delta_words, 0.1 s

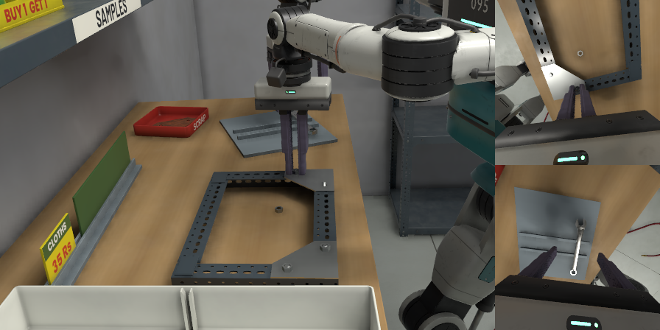R 96 410 1262, 3 100 0, 97 -3 26, 102. L 59 429 936, 0 100 0, -97 0 23, 12. Base. Camera 478, -3 41 91, 100 7 0

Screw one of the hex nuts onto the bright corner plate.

L right 0 cw 26 close 12
